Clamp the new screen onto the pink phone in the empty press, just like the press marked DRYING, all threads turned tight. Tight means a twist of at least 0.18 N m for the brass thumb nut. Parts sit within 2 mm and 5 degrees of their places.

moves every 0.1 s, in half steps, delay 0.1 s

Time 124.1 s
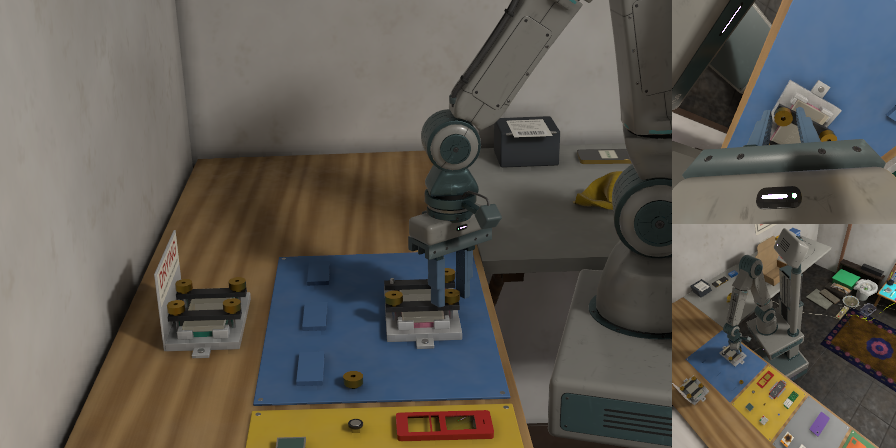C522 R531661561500600499430499429034e589536566

R500500500502388501500
R500500500500428500500
R500500500500472500500
hold
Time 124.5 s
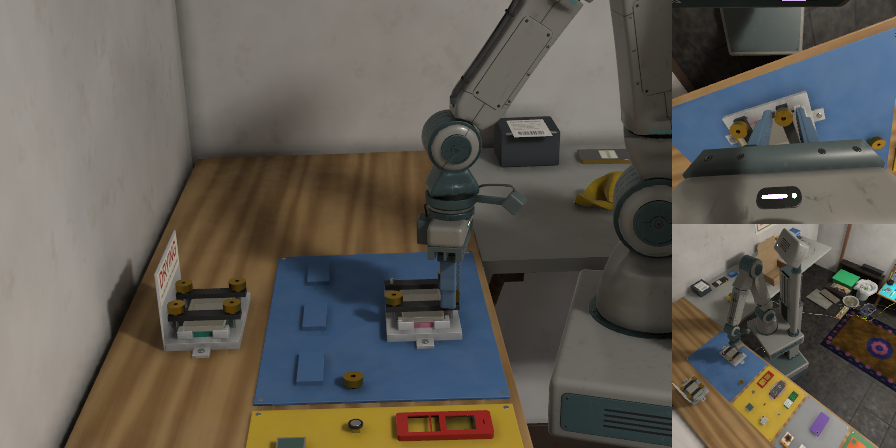C522 R531661561500600499476499403034e589535566

hold
R500500500500548500480
R500500500500596500500
R500500500500616500500
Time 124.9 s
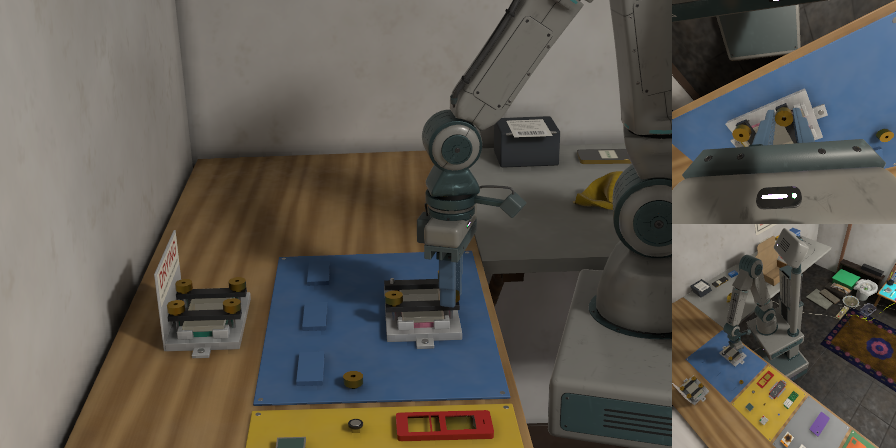C522 R531661562499600500456500410025e589535566

R500500500498616499500
R500500500498616499500
R500500500500616500500
R500500500500618500500
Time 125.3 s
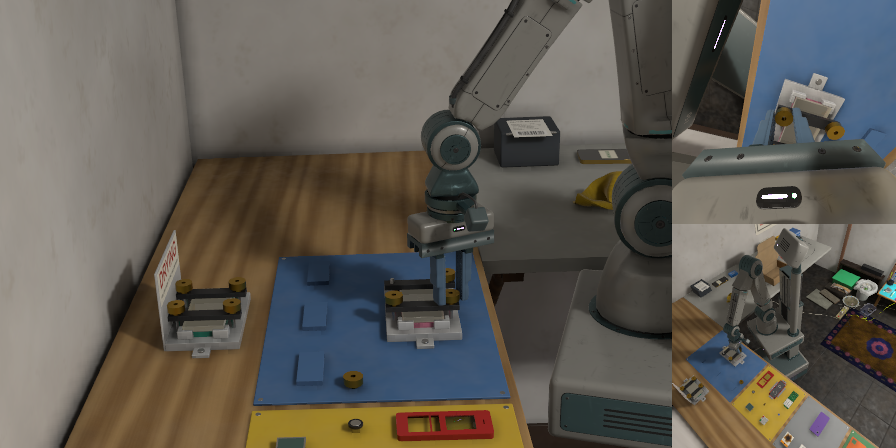C522 R531661562500600500401500484025e589536566

R500500500500618500500
R500500500500616500500
R500500500500616500500
R500500500500616500500
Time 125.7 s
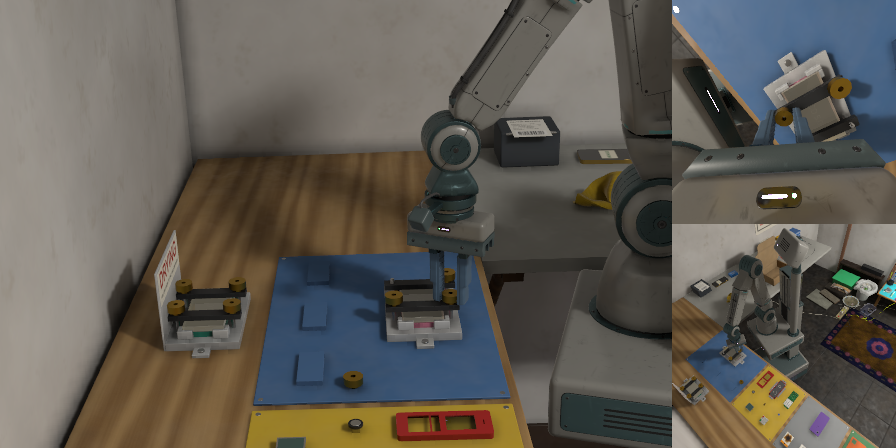C522 R531661562500600500417500555025e589536566

R500500500500618500500
R500500500500618500500
R500500500500616500500
R500500500500616500500
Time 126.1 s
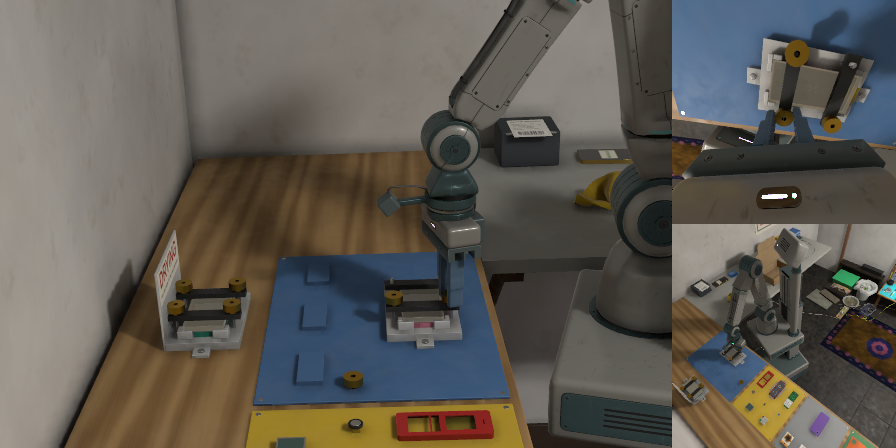C522 R531661562500600500497500600025e588536566

R500500500499616502500
R500500500500618500500
R500500500500618500500
R500500500500618500500
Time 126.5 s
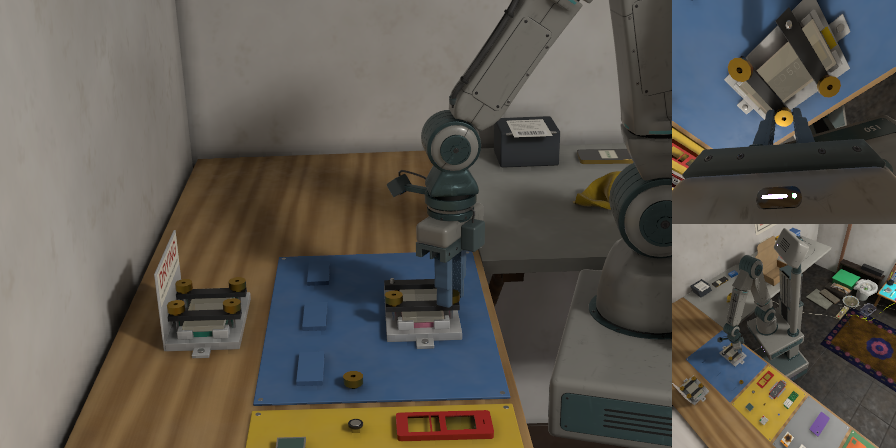C522 R531661562500600500573500568025e588536565

R501500498499610502500
R500500500499570502500
R500500500500528500500
hold
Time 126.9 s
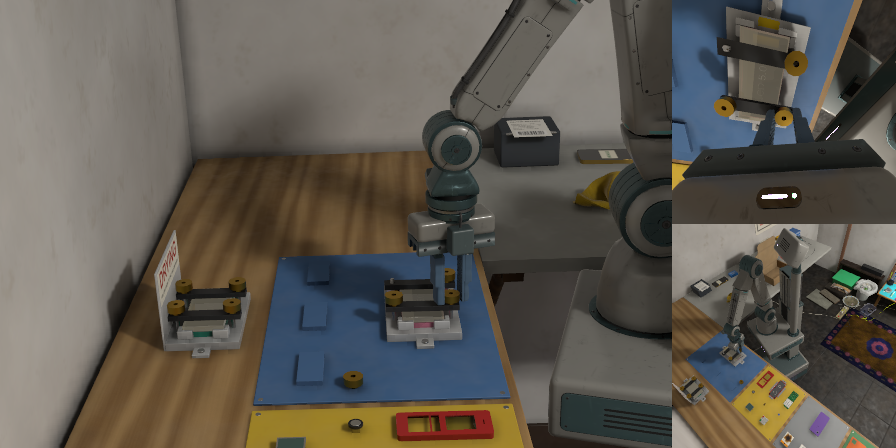C522 R531661562499600500597501524025e589536565

hold
R500498500500528500500
R500498500500552500500
R500500500500564500500
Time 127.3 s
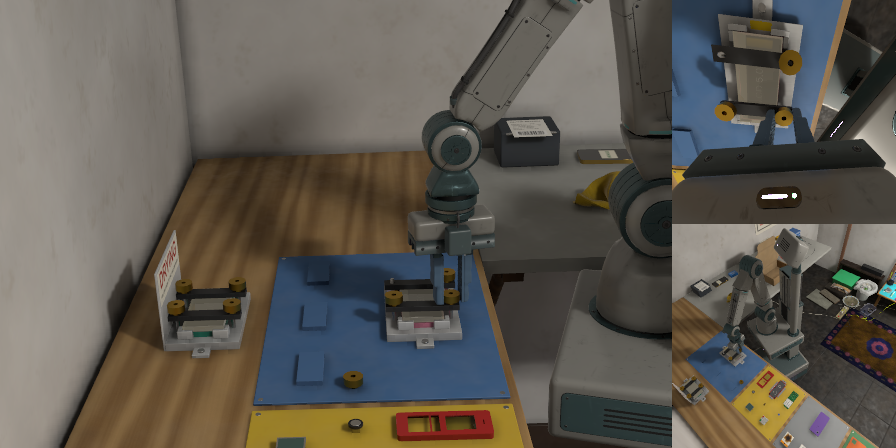C522 R531661562500600500600500506025e589536565

R500500500500564500500
R500500500500564500500
R500500500500560500500
R500500500500538500500
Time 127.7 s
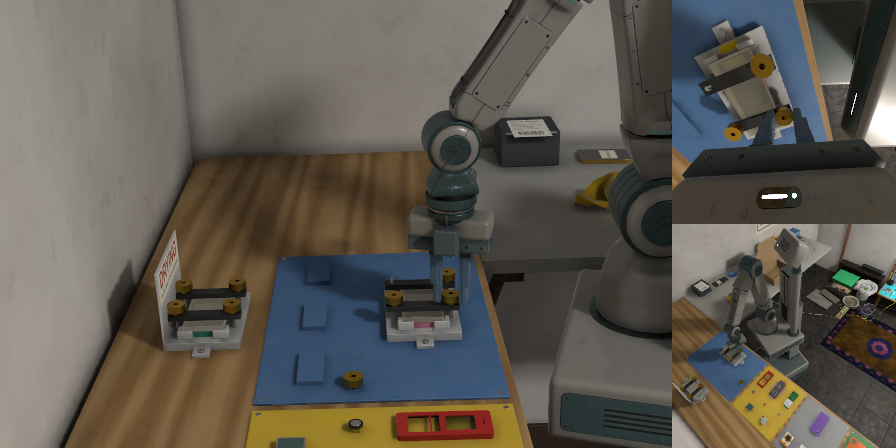C522 R531661561500600500594500467025e589536565

hold
hold
hold
R500500500500524500500
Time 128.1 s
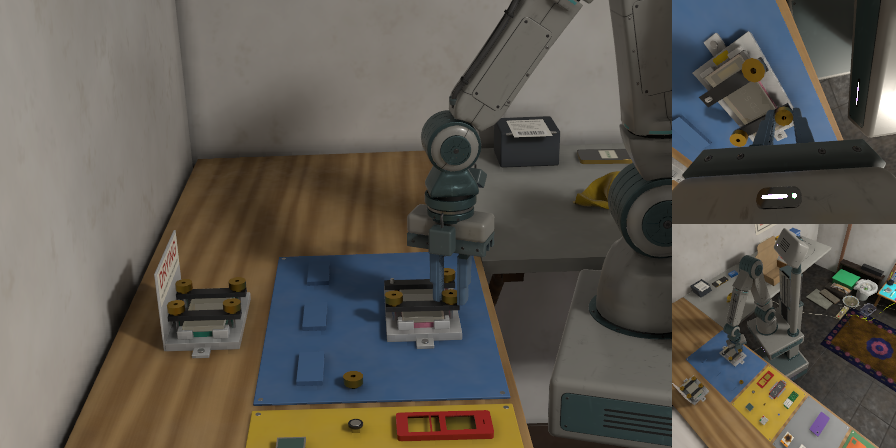C522 R531661561500600500590500457025e589536565

R500500500499546502500
R502500501499556502500
R502500501500554500500
R500500500500534500500
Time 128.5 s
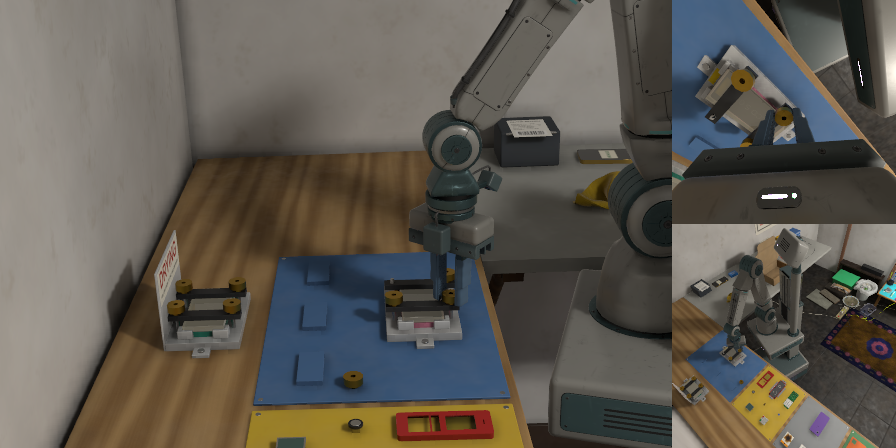C522 R531661562499600500573500432025e589535565

hold
hold
R500500500500502500510
hold
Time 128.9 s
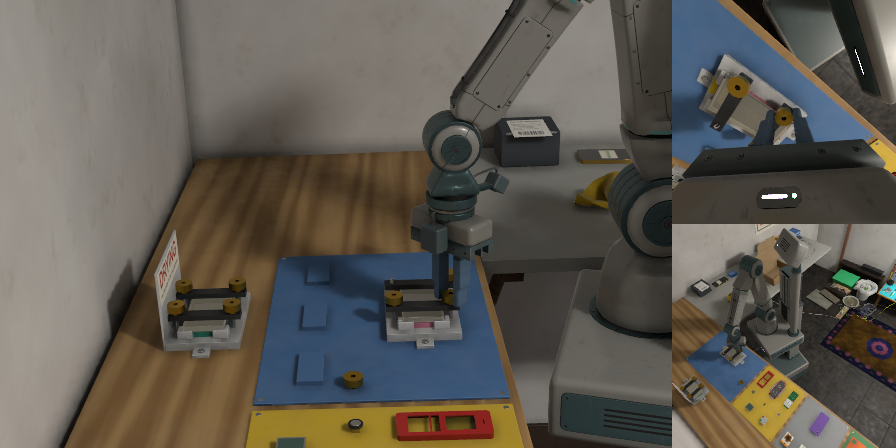C522 R531661562499600500566500425027e589535565

hold
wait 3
R500488500500498500500
R500478500500492500500
R497468495500472500500
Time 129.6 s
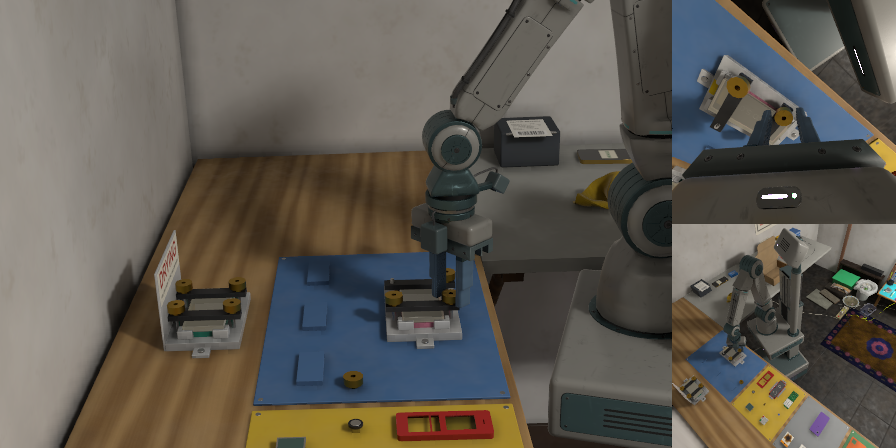C522 R531659562499600500567500425035e591535565

R489468489500448500500
R476478476500424500500
R463492463501408498506
R450500451501400498500
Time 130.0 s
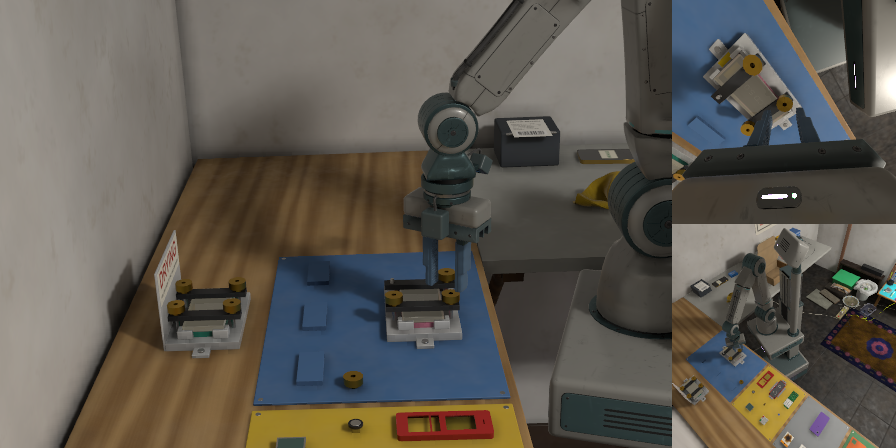C522 R528654559499600500588501452035e593535565

R444500441500396500500
R441500439500396500500
R440500438500396500500
R440500438500398500500
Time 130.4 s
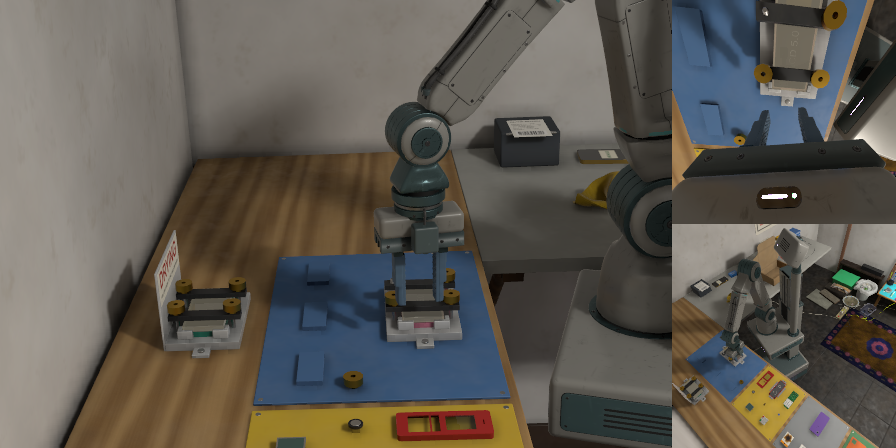C522 R516654545500600500594500534041e578538563

R440500438500398500500
R440502438500396500500
R442506442500396500500
R451520449500402500500
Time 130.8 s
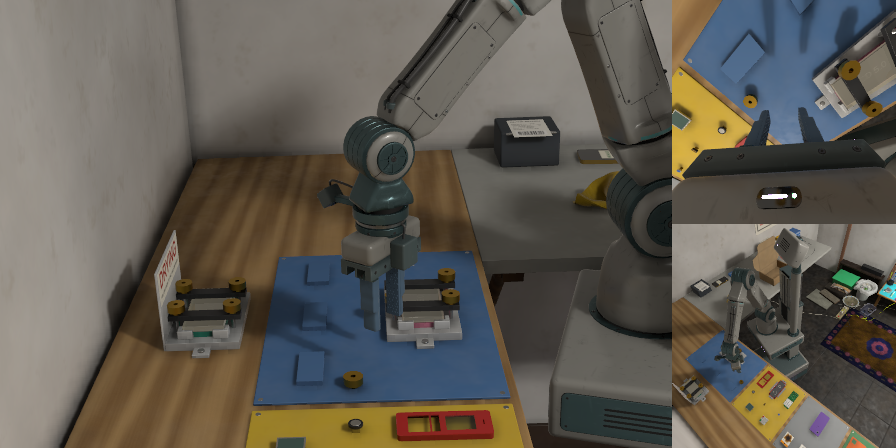C522 R505654534500600500553500585041e568541562

R461532459500412500500
R473532473499436502500
R484522485499462502500
R495510494500482500500
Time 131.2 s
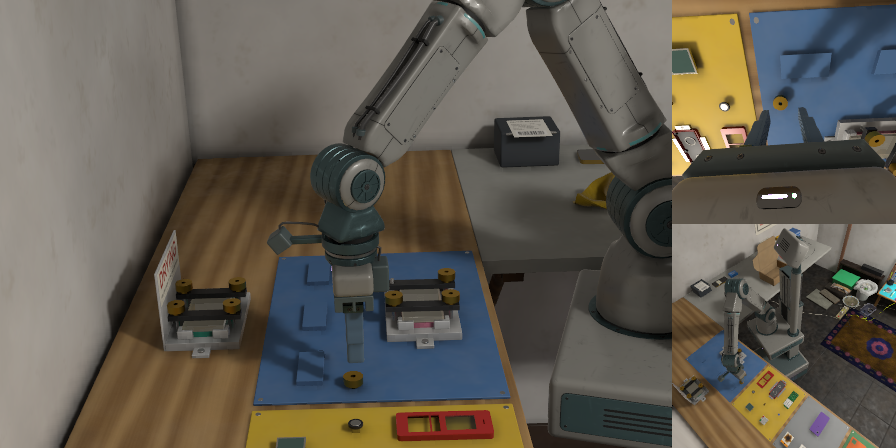C522 R496660525500600500494500600041e556547561

hold
hold
hold
hold
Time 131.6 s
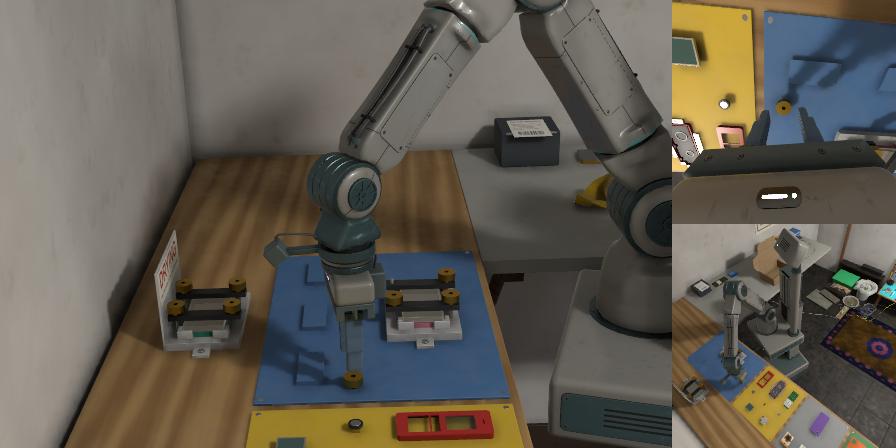C522 R495661524500600500486500599041e554548561

R500512500499512502500
R500526500499524502500
R500534500500524500500
R501534498500520500500
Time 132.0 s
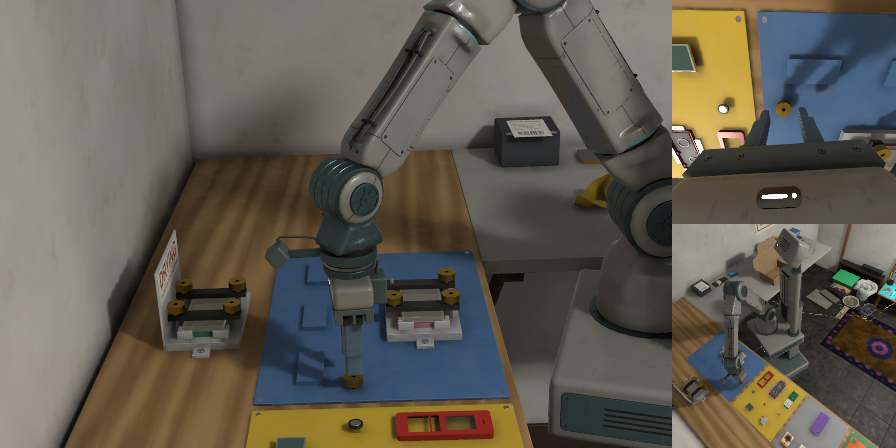C522 R495664524500600500497500600041e552549560

R500528500
R500518500
hold
hold
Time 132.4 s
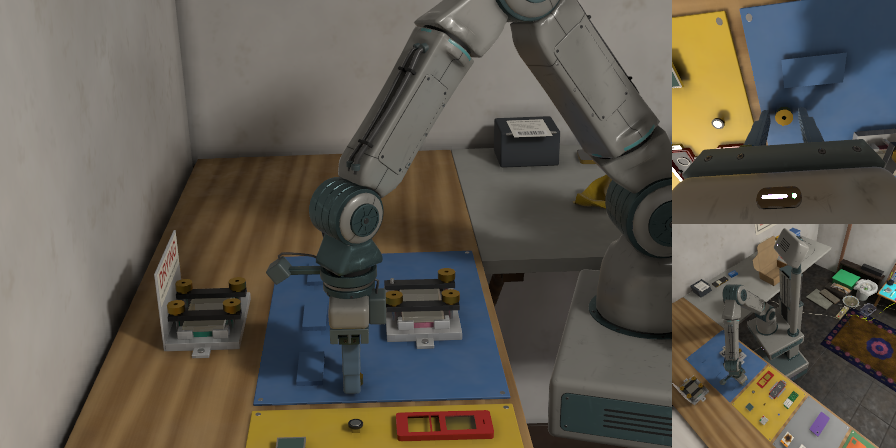C522 R495670524500600500503500600041e550550559

R500500500
hold
R500500500500500500476
hold
hold
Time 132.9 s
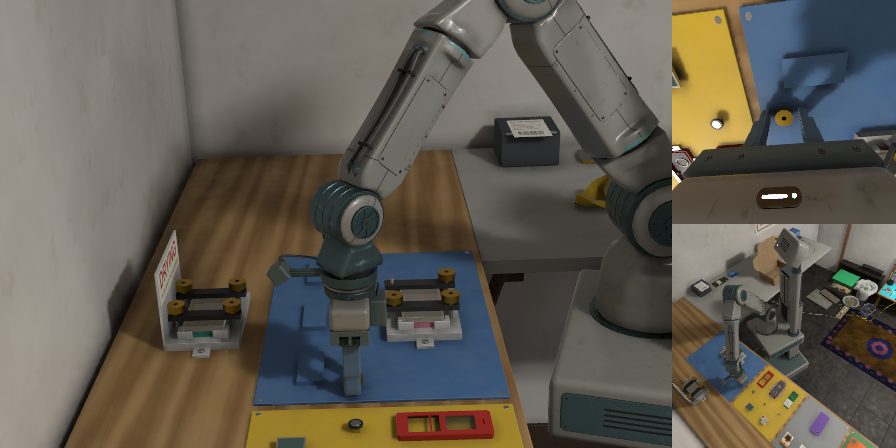C522 R495670523500600500503500600025e550550559

hold
hold
R500500500500500500491
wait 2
R500490500
R502476501
R504452508500488500500
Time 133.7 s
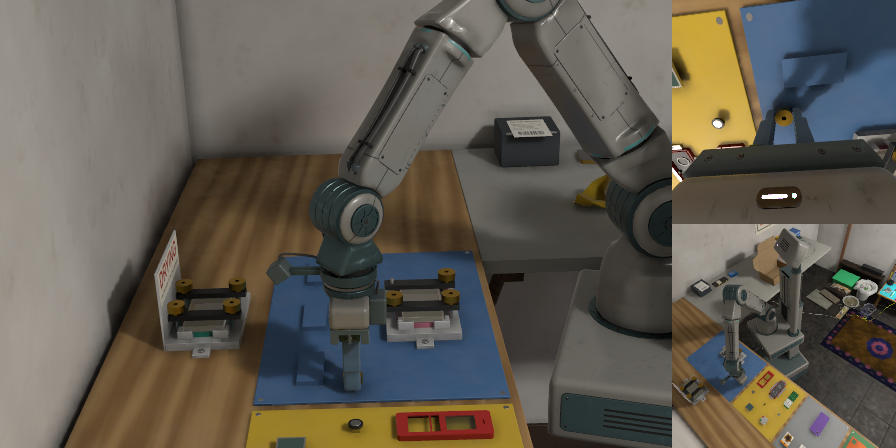C522 R495668523499600500503500600024e550550559

R505434516500472500500
R510432533500448500500
R516444551501424498500
R521468570501408498500
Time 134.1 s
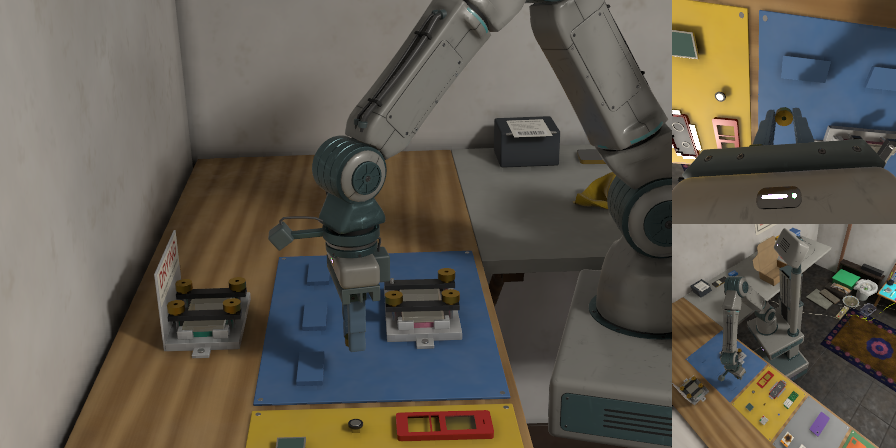C522 R497654530499600500468500595024e560544565

R524486582500400500500
R527498589500398500500
R527500589501396498500
R528500588501396498500
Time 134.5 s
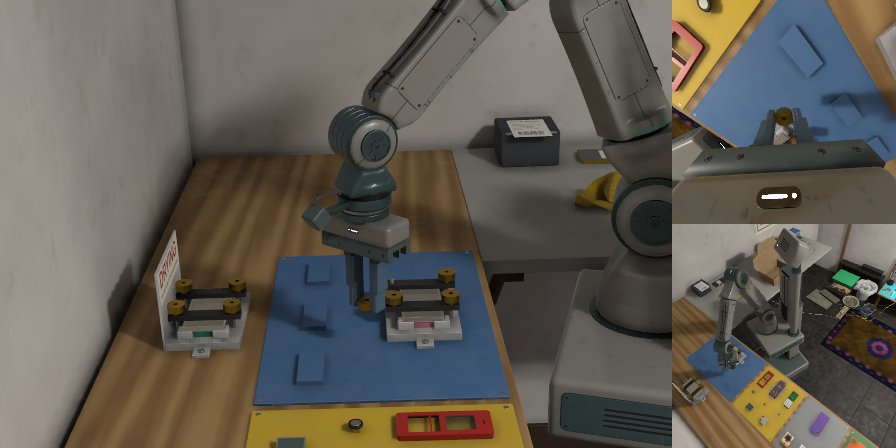C522 R502653546499600499418500557024e567541571

R527500589501398498500
R527500589502398501500
R526500587502396501500
R526500581500396500500
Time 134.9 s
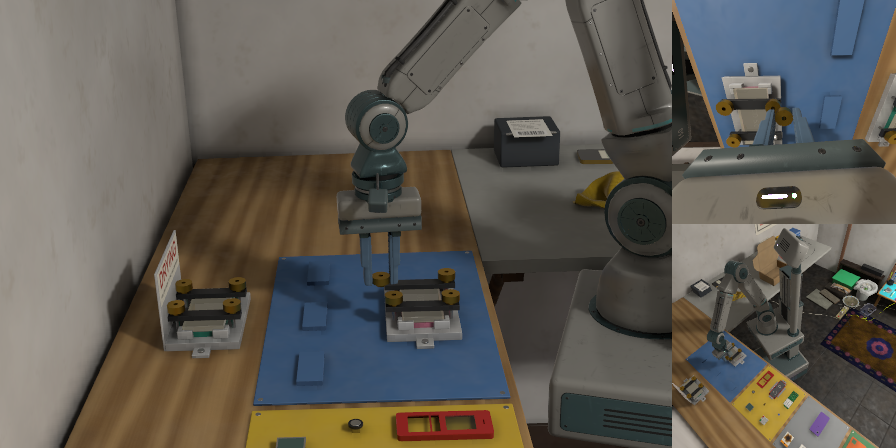C522 R508653567499600499403499476024e576539579

R523502571501398498500e522500530
R517512554501402498500
R511520534500412500500
R503522515500436500500
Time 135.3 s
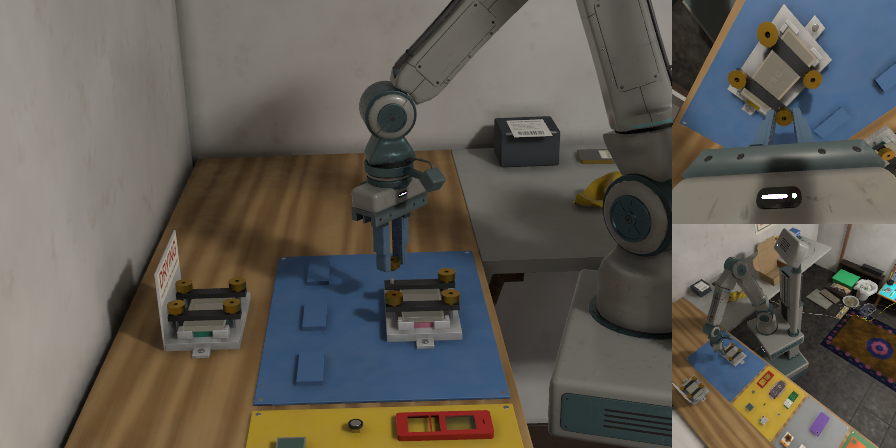C522 R511655578500600499436500424024e579539584

R501518506502462501500
R500510500502482501500
R500504500500494500500
hold
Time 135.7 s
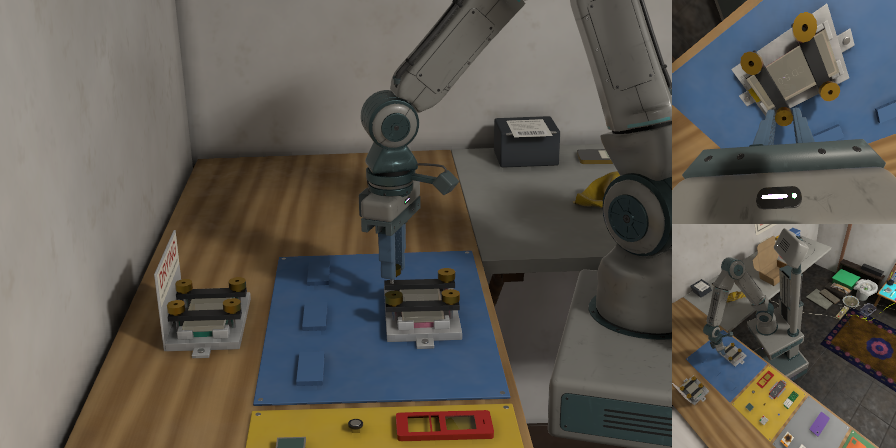C522 R511658579500600500457500410024e577541588

hold
hold
R500502500
R500504500
R500508500
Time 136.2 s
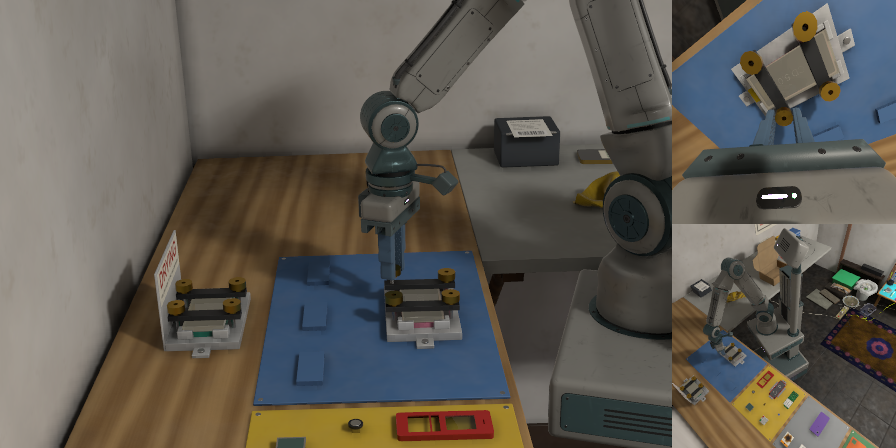C522 R511658579500600500457500410024e577541589

R500508500
hold
R500502500
R500500500
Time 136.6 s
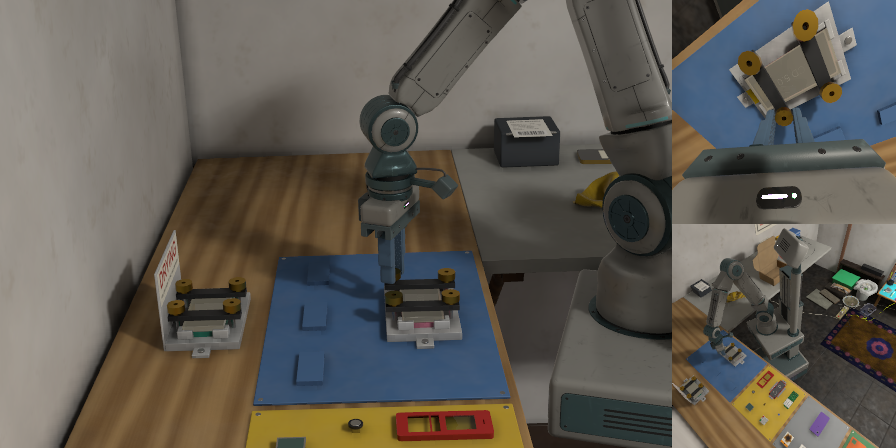C522 R511659579500600500457500410024e576541589

hold
R500500500500508500500
R500500500500548500500
R499500502500592500500
R499500502500614500500
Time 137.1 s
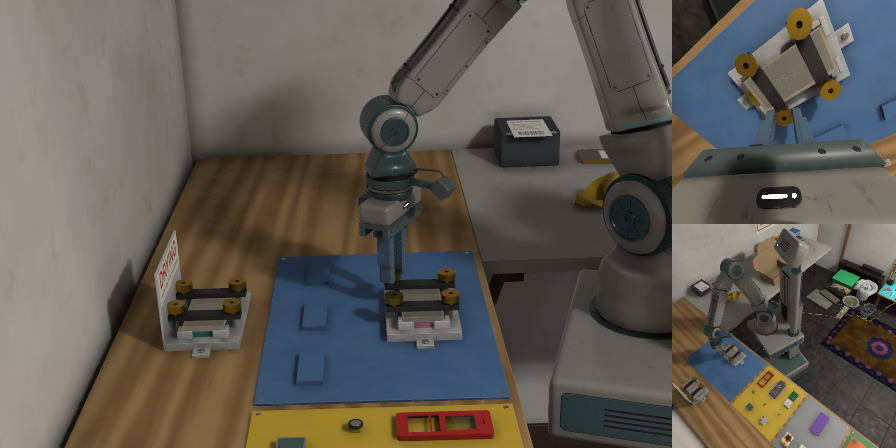C522 R511659579500600499445500417024e576541588

R499500502500618500500
R499500502500618500500
R500500500500618500500
R500500500500620500500
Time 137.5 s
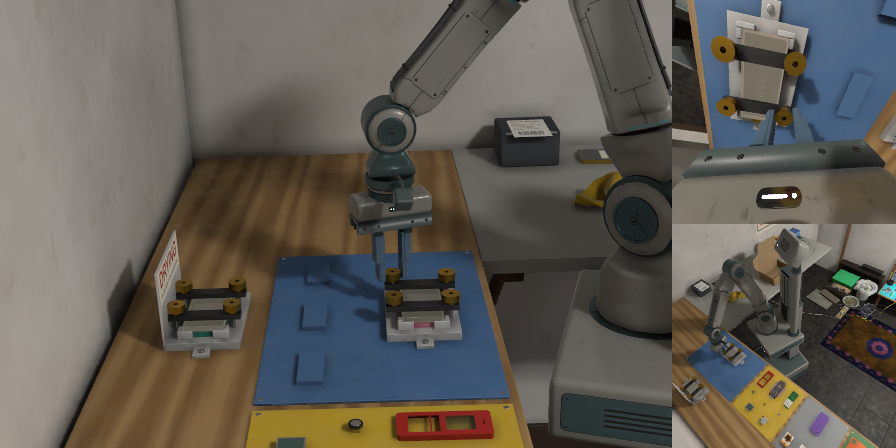C522 R511659579500600499400500497024e575540582

R500500500500620500500
R500500500500620500500
R500500500500618500500
R500500500500618500500
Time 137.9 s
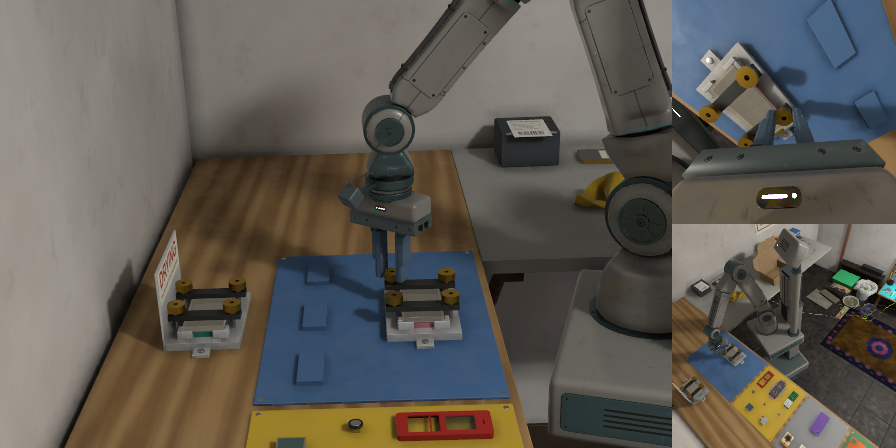C522 R511659579500600499433500575024e574540578

R500500500500620500500
R500500500500620500500
R500500500500618500500
R500500500500618500500
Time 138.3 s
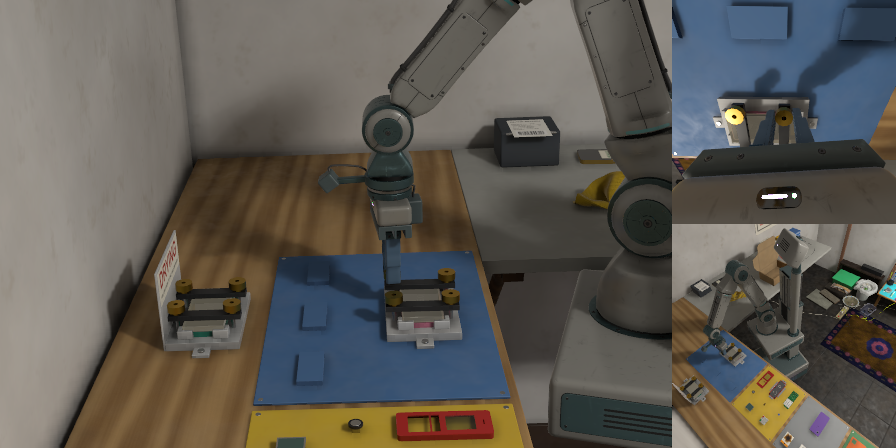C522 R511660579500600499503501600024e574539576

R501500498500620500500
R501500498500620500500
R501500498500618500500
R501500498500618500500
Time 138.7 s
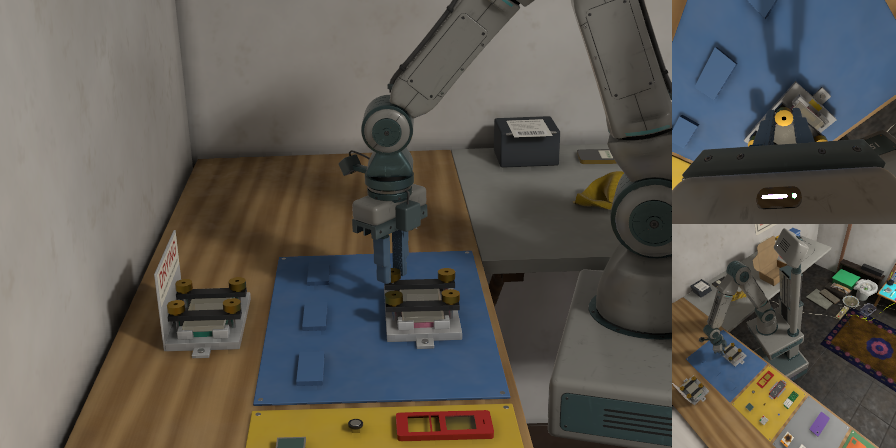C522 R511660580500600500585500553024e574539573

R501500498500620500500
R500500497500620500500
R500500497499620502500
R500500497499618502500
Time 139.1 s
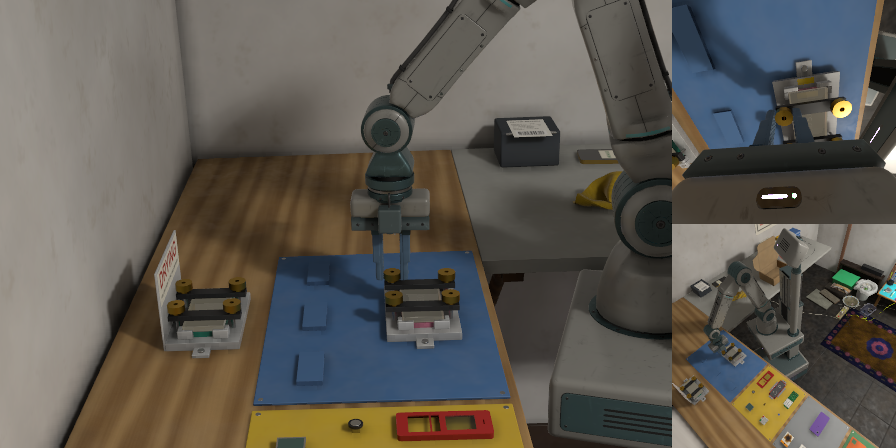C522 R511660580500600500598500480024e573539571

R498500499498618499500
R498500499498620499500
R498500499500614500510
R498500499500576500500
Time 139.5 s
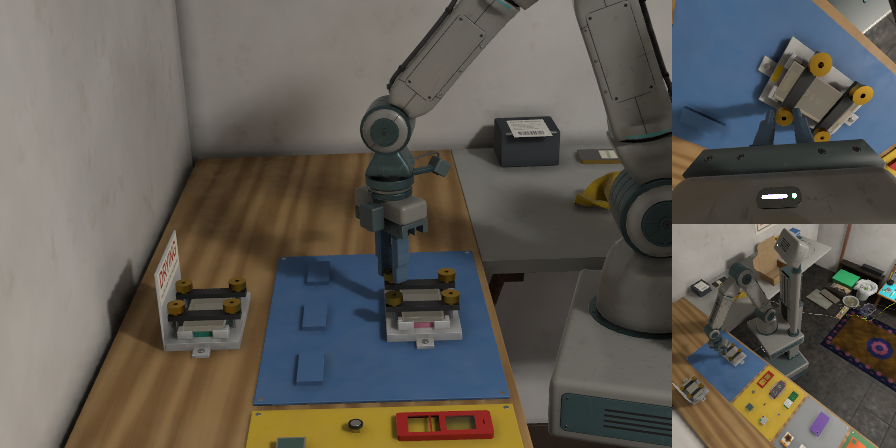C522 R511660580500600499539499408024e573539568

hold
R500500500500464500500
R500500500499410502500
R502500501499384502500
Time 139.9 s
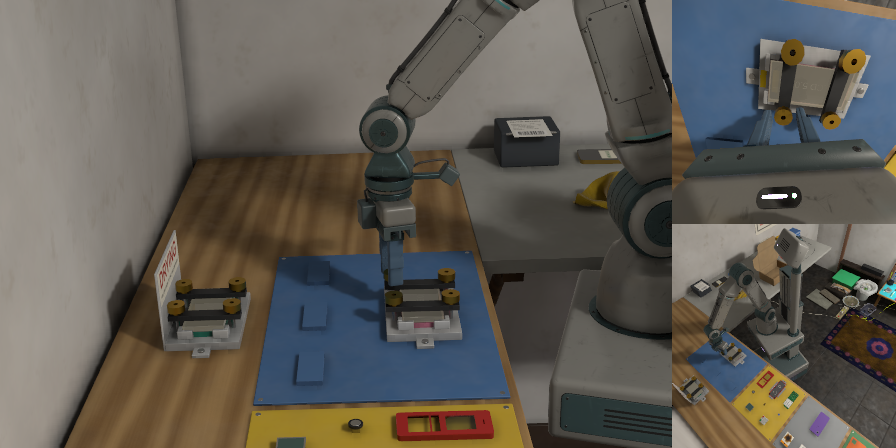C522 R511660579500600500527500404034e573539568

R502500501500380500500
R500500500500380500500
R500500500500380500500
R500500500502378501500
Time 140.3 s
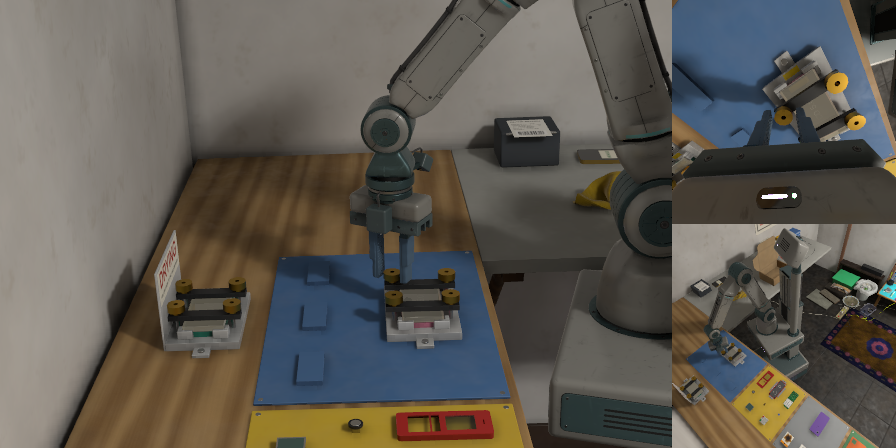C522 R511660579500600499590500457034e573539570

R500500500502378501500e504500518
R500500500500380500500
R500500503500382500500
R500500500500380500500
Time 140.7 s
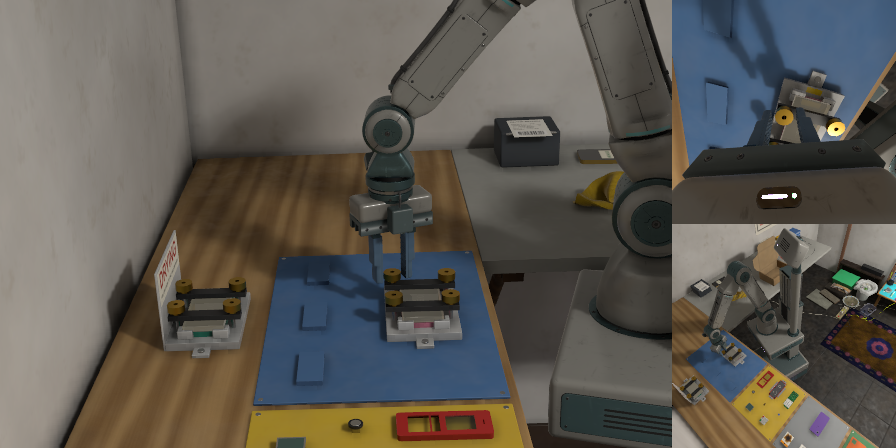C522 R511660579500600499585501552034e574539574

R500500500500380500500
R500500500500380500500
R500500500500380500500
R500500500500380500500
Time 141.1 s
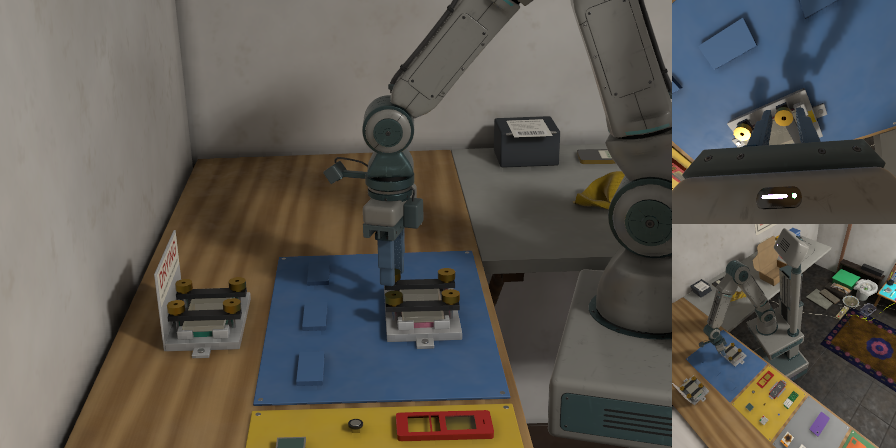C522 R511660580500600499525501597034e574539576

R500500500502380501500
R500500500502380501500
R500498500500380500500
R500500500500380500500
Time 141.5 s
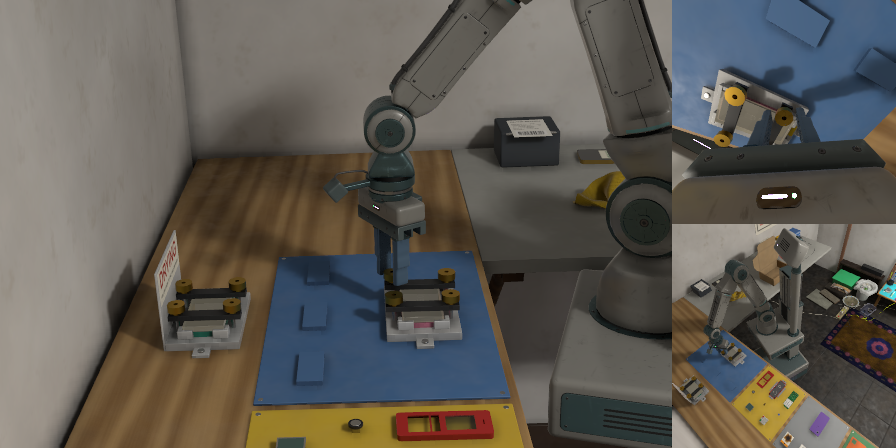C522 R511660579499600499442500581034e575539578

R500500500500380500500
R500500500500378500500
R500500500500380500500
R500500500502380501500e505504526
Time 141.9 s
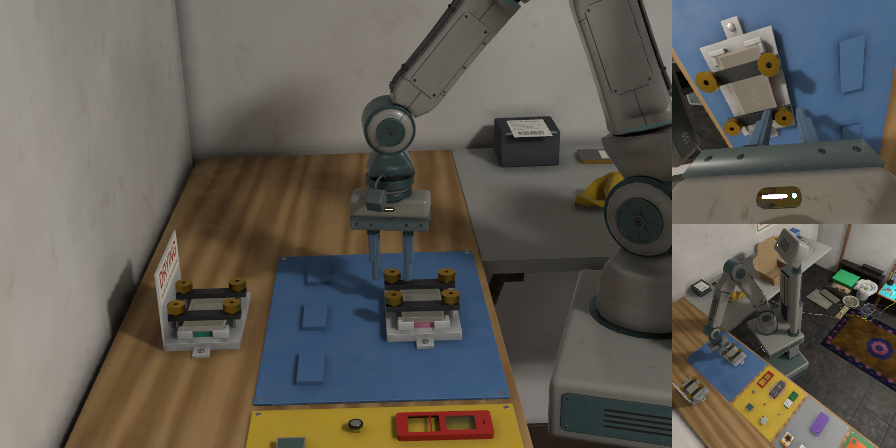C522 R511660579500600499400500507034e575540582

R500500500502380501500
R500500500500380500500
R500500500500388500500
R500500500500428500500
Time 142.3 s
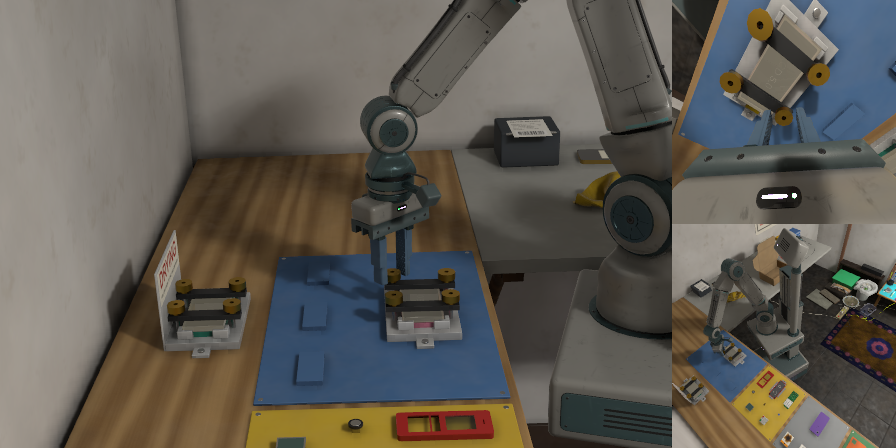C522 R511660579500600499431499428034e575541587

hold
R500500500500496500500
hold
R500500500500508500482
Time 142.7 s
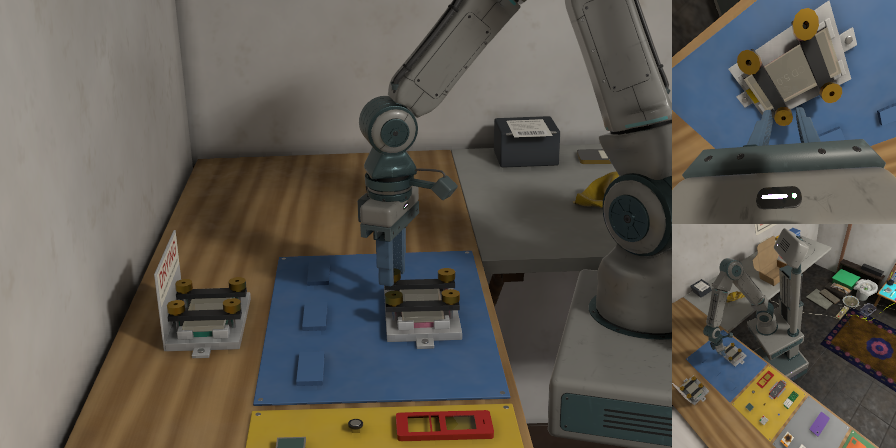C522 R511660579500600499457499410034e576542590

R500500500500548500500
R500500500500592500500
R500500500500616500500
R500500500500620500500
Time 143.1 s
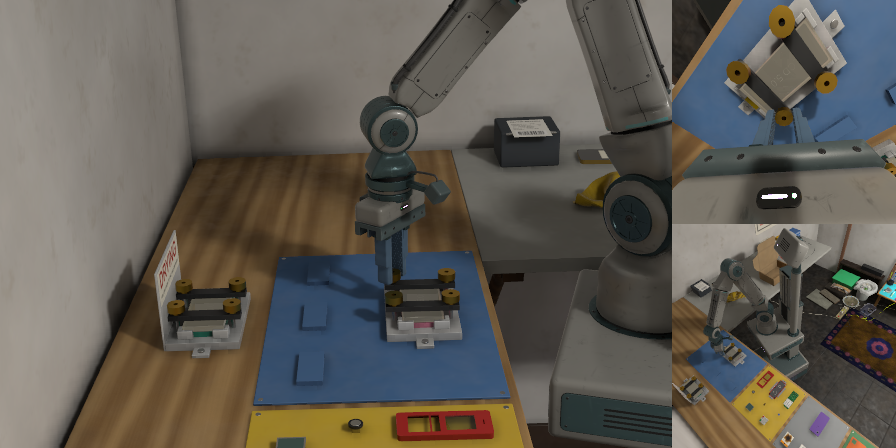C522 R511660579500600499430500429025e575541587

R500500500500620500500
R500500500500618500500
R500500500500618500500
R500500500500620500500
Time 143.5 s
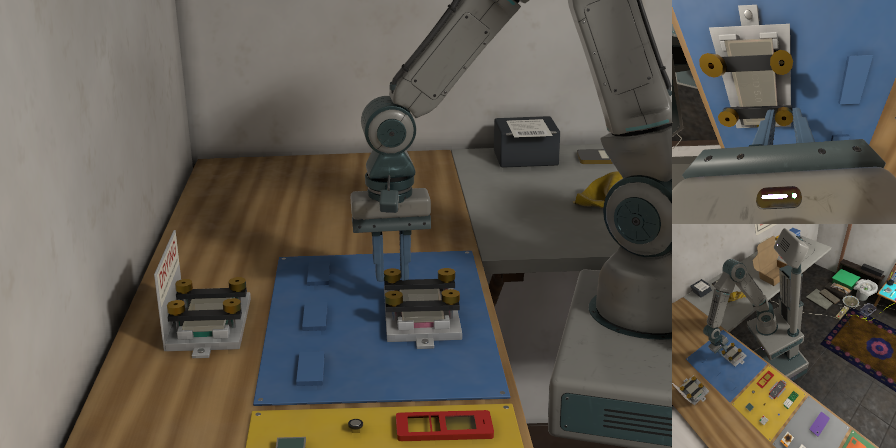C522 R511660579500600500402500518025e575540581

R500500500500620500500
R500500500500618500500
R500500500500618500500
R500500500499620502500
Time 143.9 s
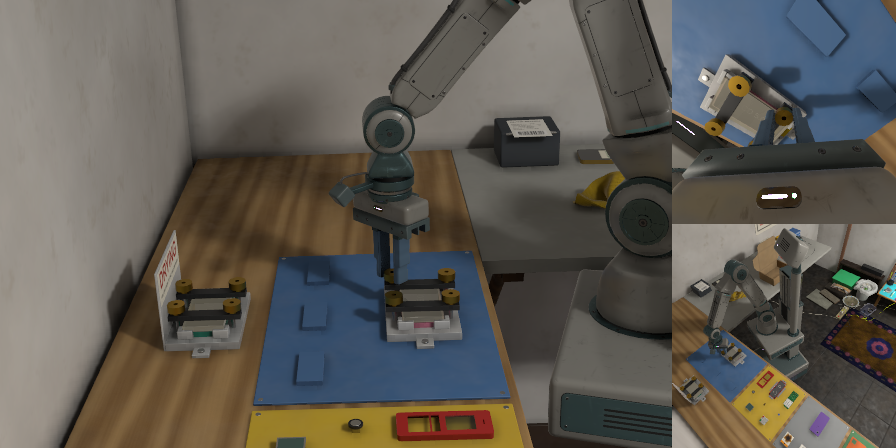C522 R511660579500600500442500581025e574540578

R500500500500620500500
R500498500500620500500
R500498500500618500500
R500498500500618500500
